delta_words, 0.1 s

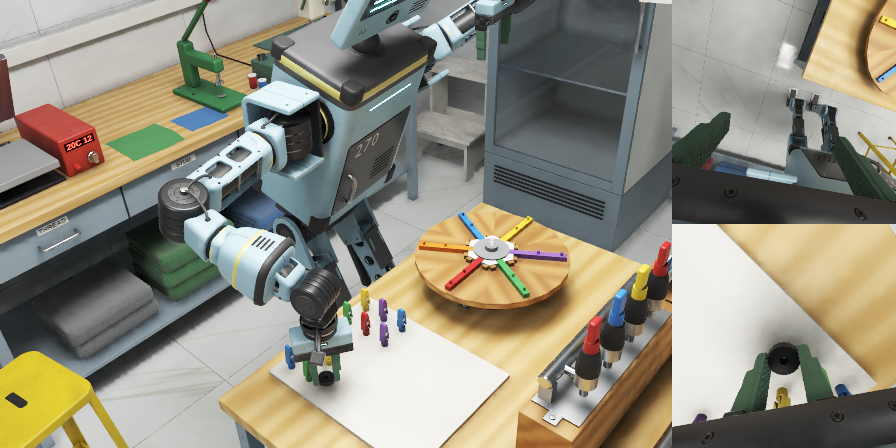R -104 992 945, 0 100 0, -98 0 -21, 30. L 332 624 1642, 0 100 0, -62 0 -79, 110. Base. Camera 1023, -5 56 83, 100 8 0

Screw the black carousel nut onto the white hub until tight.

R right 15 up 42 away 11 tipaway 0 close 30 L right 0 B500500500
